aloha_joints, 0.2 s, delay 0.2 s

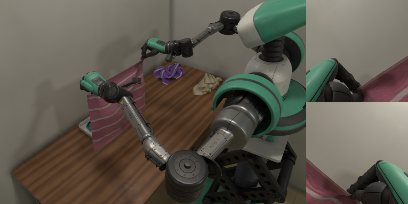R joints 101 31 -94 116 18 -80 90, 554 9 1173, 64 5 -76, 76 7 65, 0, tips 16 47 125, 26 47 125, 6 47 126, -10 43 56, -22 42 51. L joints 44 87 -35 116 44 -26 47, 569 334 1179, 64 -10 -76, -75 13 -65, 0, tips 13 -39 125, 19 -49 125, 7 -49 127, -10 -43 56, -22 -42 51. Torso joints 313. Base. Camera -70 814 1708, 46 -63 -62, -83 -56 -4
[0.762, 1.517, -0.609, 2.033, 0.771, -0.455, 0.819, 0.00, 0.013, -0.039, 0.125, 0.019, -0.049, 0.125, 0.007, -0.049, 0.127, -0.010, -0.043, 0.056, -0.022, -0.042, 0.051, 1.759, 0.542, -1.634, 2.027, 0.318, -1.390, 1.573, 0.00, 0.016, 0.047, 0.125, 0.026, 0.047, 0.125, 0.006, 0.047, 0.126, -0.010, 0.043, 0.056, -0.022, 0.042, 0.051, 0.313, 0.000, 0.000, 0.000]

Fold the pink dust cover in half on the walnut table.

[0.762, 1.518, -0.609, 2.033, 0.774, -0.454, 0.816, 0.00, 0.018, -0.071, 0.111, 0.019, -0.036, 0.119, 0.004, -0.033, 0.117, -0.010, -0.042, 0.056, -0.021, -0.042, 0.051, 1.760, 0.544, -1.634, 2.028, 0.317, -1.389, 1.572, 0.00, 0.019, 0.076, 0.110, 0.019, 0.035, 0.119, 0.005, 0.034, 0.117, -0.010, 0.042, 0.056, -0.021, 0.041, 0.051, 0.313, 0.000, 0.000, 0.000]
